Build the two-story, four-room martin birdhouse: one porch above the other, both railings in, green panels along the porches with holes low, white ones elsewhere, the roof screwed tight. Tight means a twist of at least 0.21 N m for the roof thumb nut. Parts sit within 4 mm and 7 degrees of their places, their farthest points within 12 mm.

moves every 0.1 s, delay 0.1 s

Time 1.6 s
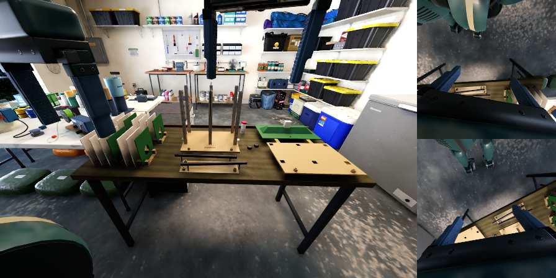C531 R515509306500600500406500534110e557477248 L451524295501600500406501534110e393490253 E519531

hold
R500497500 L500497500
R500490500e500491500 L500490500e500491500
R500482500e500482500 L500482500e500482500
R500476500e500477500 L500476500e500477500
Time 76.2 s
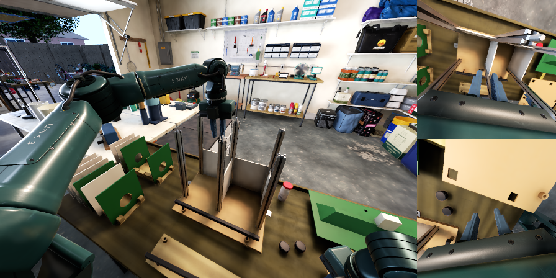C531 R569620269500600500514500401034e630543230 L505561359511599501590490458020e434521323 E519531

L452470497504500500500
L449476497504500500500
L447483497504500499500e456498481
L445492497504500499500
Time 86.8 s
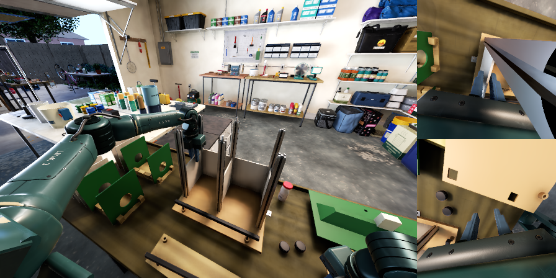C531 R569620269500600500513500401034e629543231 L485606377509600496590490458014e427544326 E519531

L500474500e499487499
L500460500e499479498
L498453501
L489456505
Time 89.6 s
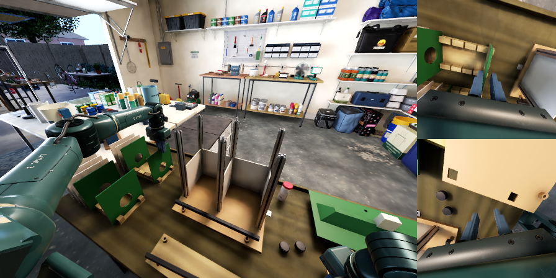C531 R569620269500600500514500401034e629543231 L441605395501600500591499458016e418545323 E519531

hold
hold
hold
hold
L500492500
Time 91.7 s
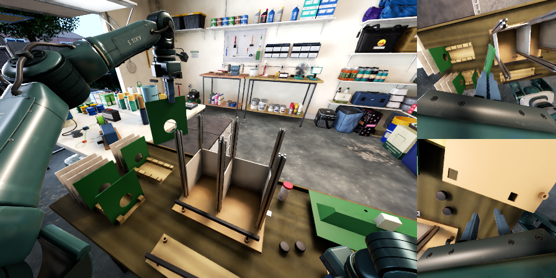C531 R569620269500600500513500401034e629543231 L468532374501600500562499421003e431508317 E519531

L525453483500512500500e534469485
L529458480500514500500e534471482
L534465476500516500500e533472479
L537476473500518500500e524478482
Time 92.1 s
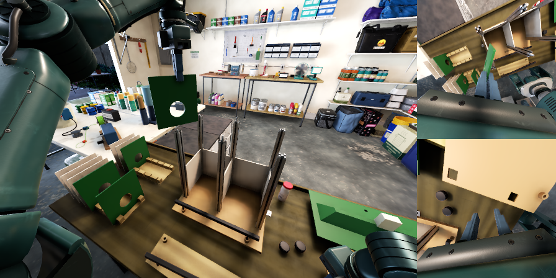C531 R569620269500600500513500401034e629543231 L481515365501600500544499410003e445495309 E519531

L538485472500519500500e516486486
L539492472500519500500e513491490
L539494472500519500500e515493491
L540494471500519500500
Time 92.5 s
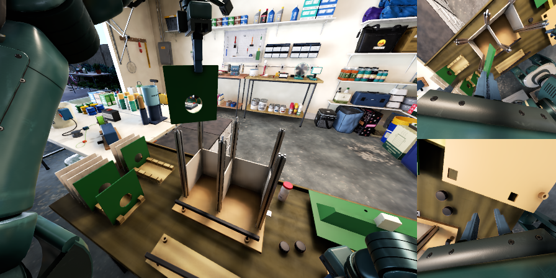C531 R569620269500600500513500401034e629543230 L497510353500600500518500402003e452490304 E519531

L540495471500520500500
L539497471500520500500
L539498472499519500500
L540499472499519500500
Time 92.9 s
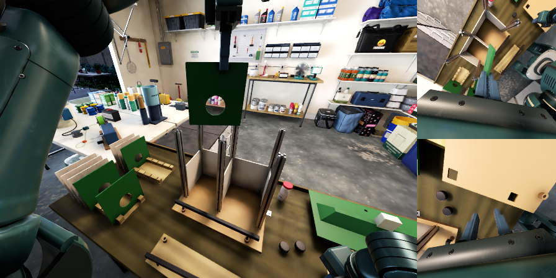C531 R569620269500600500514500401034e629543231 L513508341500600500489500401003e460488301 E519531

L540500472500519500500
L538500472500519500500
L534501474500517500500
L524506482500512499500
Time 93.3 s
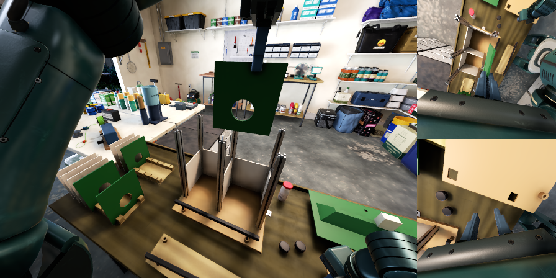C531 R569620269500600500513500401034e629543231 L529508329500600500463500407003e471489298 E519531

L514511491500506499500
L504509497
hold
L500500500500500500500
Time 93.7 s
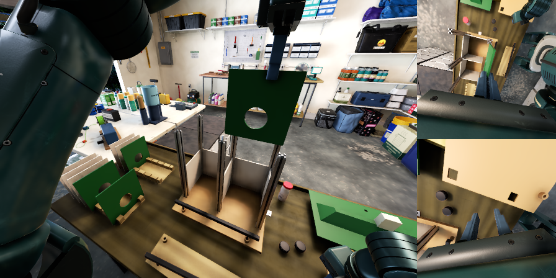C531 R569620269500600500514500401034e630543230 L533512327501600500458500409003e471489298 E519531

hold
hold
L499502500
L499504500500501500500e496498499
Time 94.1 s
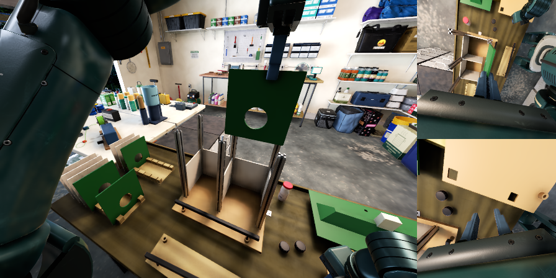C531 R569620269500600500514500401034e629543230 L533512327500600500458500409003e471489298 E519531

L500507500e495498500
L500510500
L500513501
L500514501
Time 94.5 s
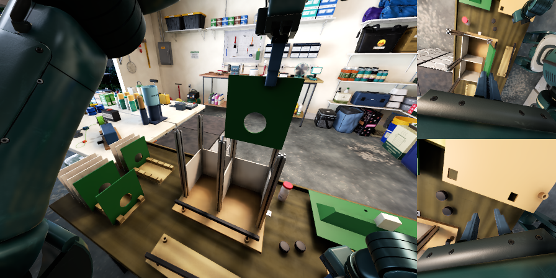C531 R569620269500600500513500401034e629543231 L532516327501600500457500410003e468489299 E519531

L500514500
L500513499
L500508500
L500503500
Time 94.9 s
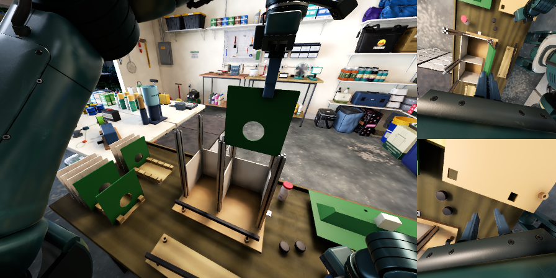C531 R569620269500600500513500401034e629543230 L533521327501600500457500410003e466490301 E519531

hold
hold
L500512500500500500506
L500526500
L499541501
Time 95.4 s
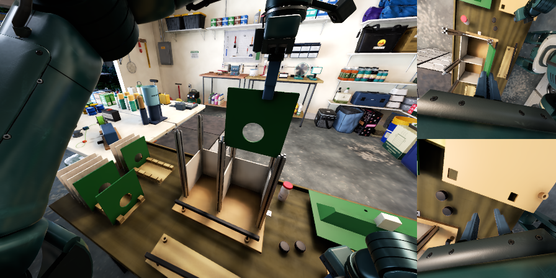C531 R569620269500600500513500401034e629543231 L533524327501600500457500410003e464491303 E519531

L500549500e487508512
L500554500e490509512
L500554500e493512512
L500555500497500501500e498516514
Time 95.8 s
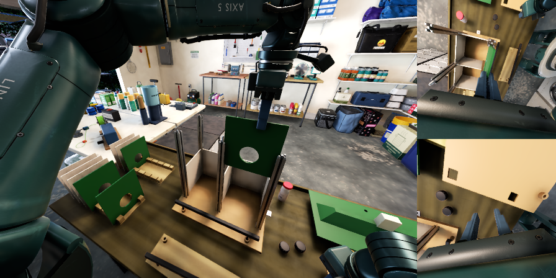C531 R569620269500600500513500401034e629543231 L533545327500600500457500410003e460495308 E519531

L500555500495500502500
L499555499494500503500
L499555499494500503506
L499555499
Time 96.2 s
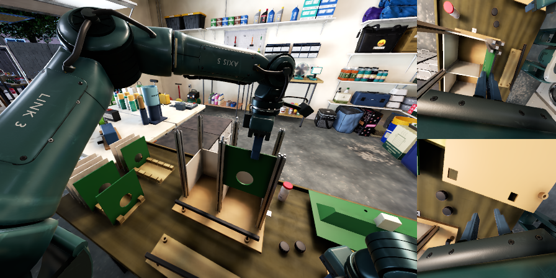C531 R569620269500600500513500401034e629543231 L533568327498600494458494410004e462504315 E519531

L500556500497500501506e509522511
L500555500
L500553500
L500544500
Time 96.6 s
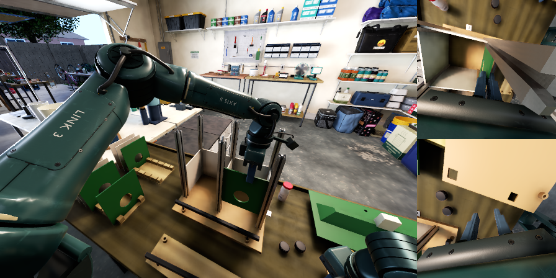C531 R569620269500600501513501401034e629543231 L533591327497600492458491410006e465513319 E519531

L500533500
L499521500
L500513500500500500510
L500506500499500501509
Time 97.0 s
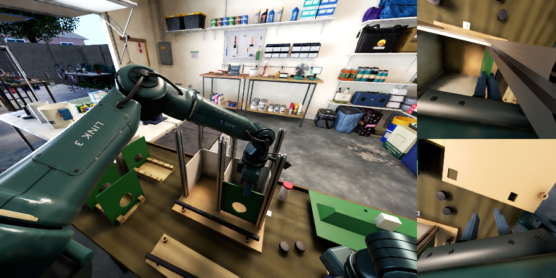C531 R569620269500600500513500401034e629543231 L533604327497600492458491410005e467518321 E519531

L500502500
hold
hold
hold
L500487500500500500506
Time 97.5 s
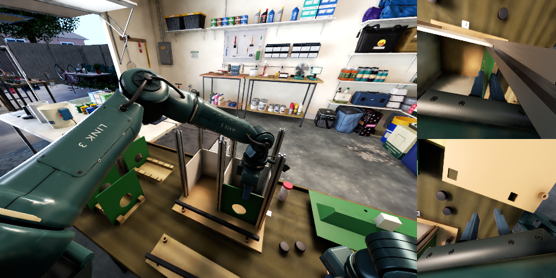C531 R569620269500600500514500401034e629543231 L533605327496600491458490410014e467519321 E519531

L500473500
L500459500
L498451500500499500500e491475490
L496446501500498500500
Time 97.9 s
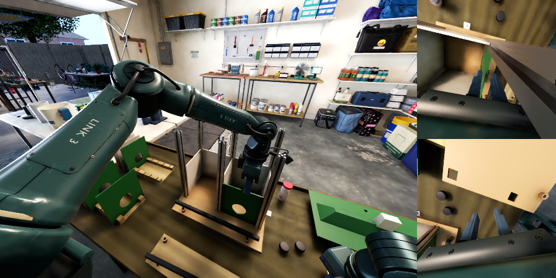C531 R569620269500600500514500401034e629543231 L533593327496600491458491410020e464512318 E519531

L493445501500497500500
L488447502500495500500
L483448502500494500500
L481449502500493500500e480478488
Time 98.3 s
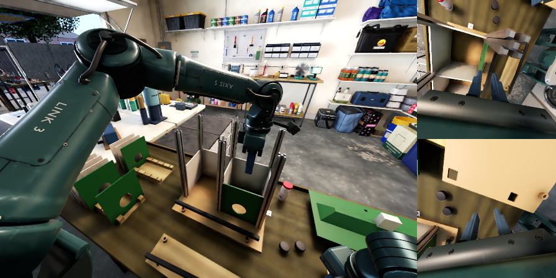C531 R569620269500600500514500401034e629543231 L529570328497600491463491408020e457502314 E519531

L479450503500492500500e480479486
L474455504501489500500
L467462505501487500500
L459476506501484500500
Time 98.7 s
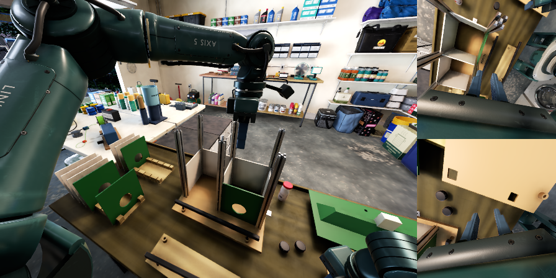C531 R569620269500600500513500401034e629543230 L519549329499600492476492403020e446494309 E519531

L454491507500482500500
L451504507501481501500e456499491
L452512507501482501500e457501490
L453519506501482500500e455511495
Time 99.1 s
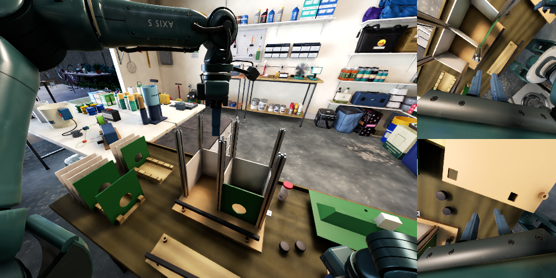C531 R569620269500600500514500401034e629543230 L499547332501600493501493400020e428493305 E519531

L453524507501482500500e454521498
L452527508501481501500e455528499
L453528507501481501500e457531498
L453528506501482501500e457535496
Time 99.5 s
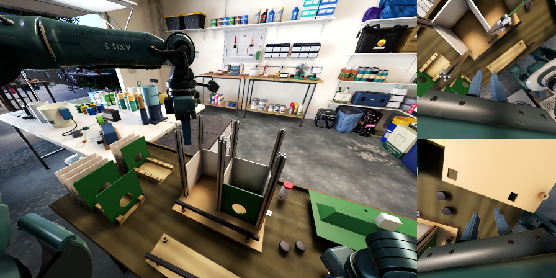C531 R569620269500600500513500401034e629543230 L480557335502600495528495404020e409504304 E519531

L453527507501482501500e461534492
L453527507501482501500e463535488
L453527507501482501500e466536486
L453527507501482501500e468536483
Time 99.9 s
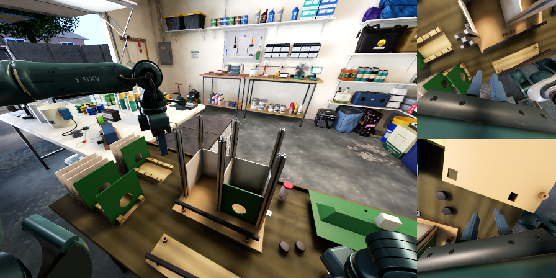C531 R569620269500600500513500401034e629543230 L460568338503600497552496415020e392519300 E519531

L453527507501482501500e472537482
L453528507500482501500
L452527507500482501500
L453527507501482501500
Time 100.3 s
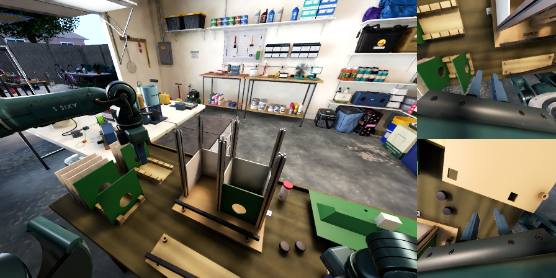C531 R569620269500600500514500401034e629543230 L440580342502600498573497432020e381534292 E519531

L454527506501482502500
L456526506501483502500
L462525505501485501500
L475524503500491501500
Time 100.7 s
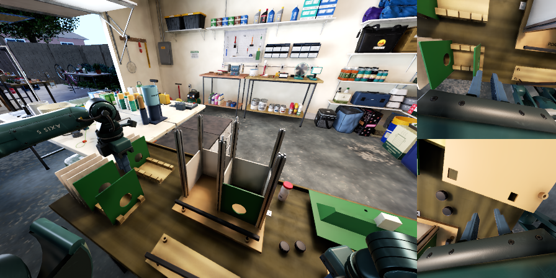C531 R569620269500600500513500401034e629543230 L421591344501600500588499453020e376544283 E519531

L489522502500496501500
L498514501
hold
hold
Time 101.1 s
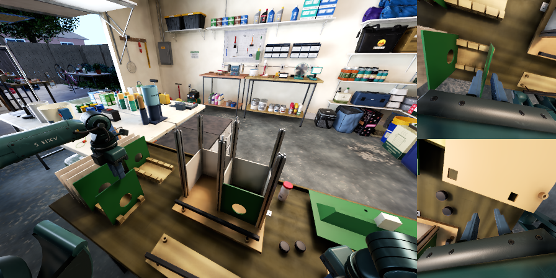C531 R569620269500600500513500401034e629543230 L416599345500600500591500458020e375546282 E519531

hold
hold
L500506500
L500513500500500500496
L502516499
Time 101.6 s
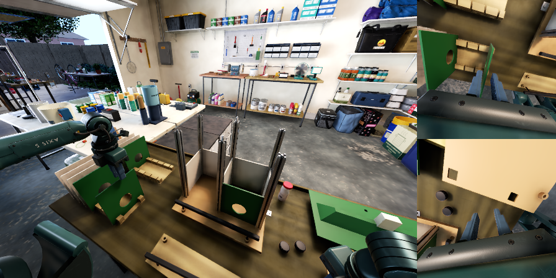C531 R569620269500600500514500401034e629543231 L416601345500600500591500458020e375546282 E519531

L503514499
L503509499
hold
hold
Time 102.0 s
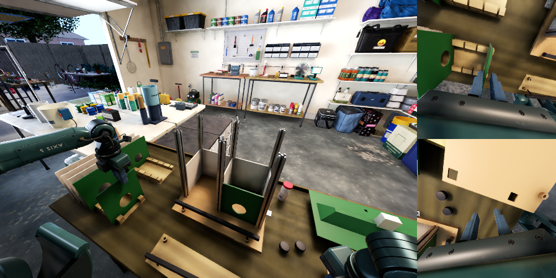C531 R569620269500600500514500401034e629543231 L417605345500600500591500458016e375546282 E519531

L499500500500500500484
hold
L500500500
hold
hold
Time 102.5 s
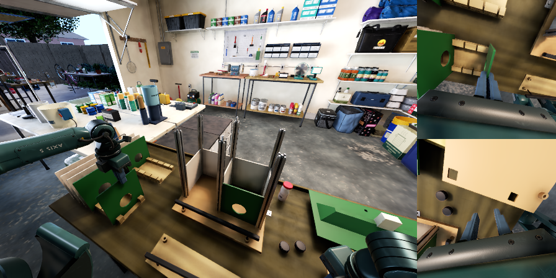C531 R569620269500600500514500401034e629543230 L417605345500600500591500458003e375546282 E519531

hold
L500492500
L500482500
L501470500
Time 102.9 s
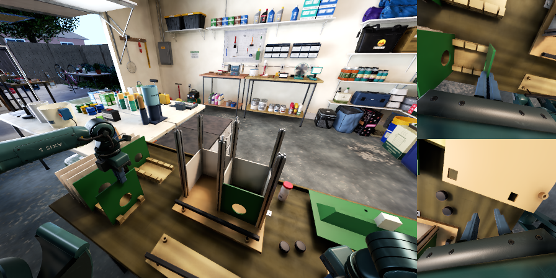C531 R569620269500600500513500401034e629543230 L417602345500600500591500458003e375546282 E519531

L503461500500501500500
L509453500500505500500
L515449500500509500500
L520448501500511500500
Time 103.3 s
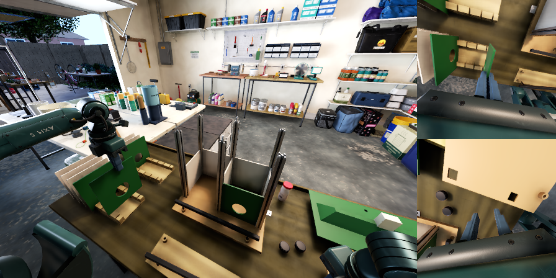C531 R569620269500600500513500401034e630543230 L421583344500600500588500452003e377542285 E519531

L522449501500513500500
L523449500500514500500
L523449500500514500500
L524449500500513500500
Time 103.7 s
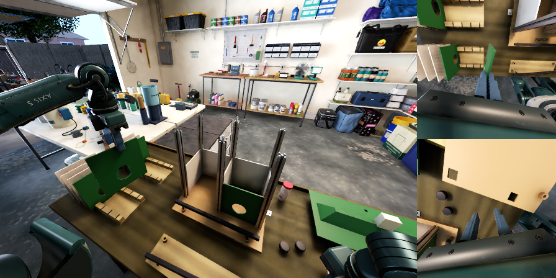C531 R569620269500600500513500401034e629543230 L430562344501600500577500436003e382532292 E519531

L524449501500513500500
L524449501500513500500e521468514
L523450500500513500500e523463510
L523450500500513500500e525457504
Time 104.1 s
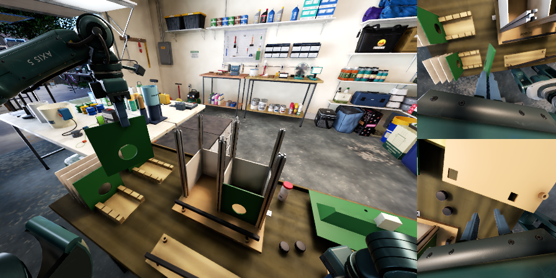C531 R569620269500600500514500401034e629543230 L440540344501600500563500422003e391519298 E519531

L523450500500514500500e527453498
L525451500500515500500e531452495
L527454500500515500500e535456494
L530463501501517500500e535465496
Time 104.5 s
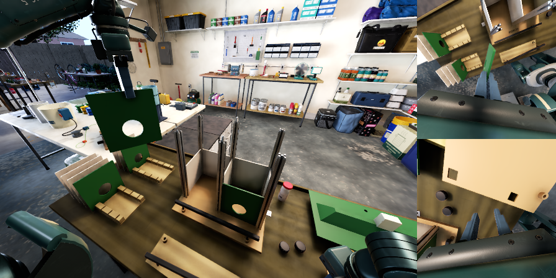C531 R569620269500600500513500401034e629543231 L451520344501600499545499411003e404500297 E519531

L533473501501518500500e533474500
L534484501500519500500e529483505
L533491500500519500500e526490508
L533495501500519500500e525494508
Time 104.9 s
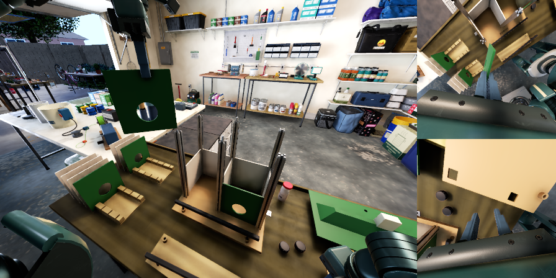C531 R569620269500600500513500401034e629543231 L464512344500600500519500402003e416492298 E519531

L533496501500519500500
L534496500500519500500
L533497500500519500500
L533497500500519500500
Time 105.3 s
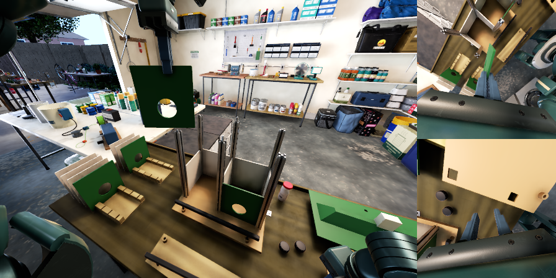C531 R569620269500600500514500401034e629543231 L479510344500600500491500400003e428490301 E519531

L533496501500519500500
L533496501500519500500e531496503
L532498500500518500500e529496501
L524504500501513500500
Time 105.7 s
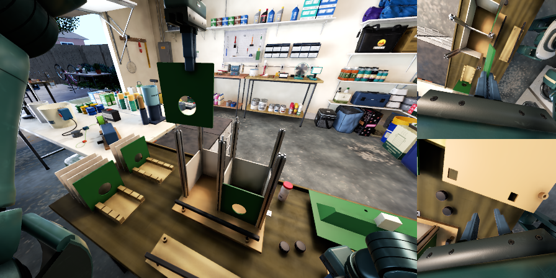C531 R569620269500600500513500401034e629543231 L492509344500600500464500407003e440489303 E519531

L514509500501508500500
L505508500500504500500
hold
hold
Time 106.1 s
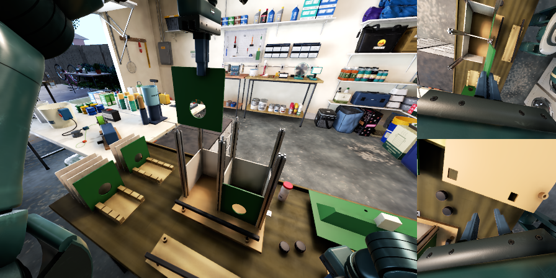C531 R569620269500600500514500401034e629543231 L496512344500600500457500410003e442489304 E519531

hold
L499502500
L499504500
L499508500
L500510500499500499500
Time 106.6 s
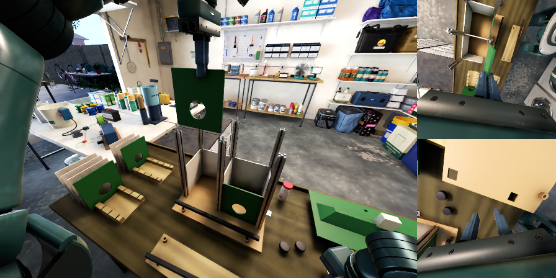C531 R569620269500600500514500401034e629543231 L496513344500600500457500410003e441490304 E519531

L500512501
L500514500500500500500
L500515500
L500513500
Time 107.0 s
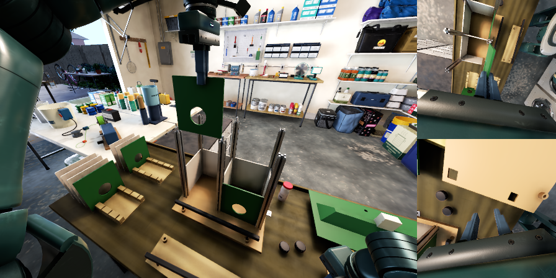C531 R569620269500600500513500401034e629543230 L496518344501600500457500410003e437492306 E519531

L500508500
hold
hold
hold
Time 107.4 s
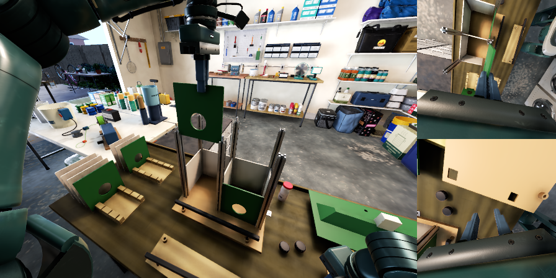C531 R569620269500600500513500401034e629543230 L496521344500600500457500410003e436492306 E519531

L500512500500500500506
L500526500
L500540501e487510506
L500548500e486512507
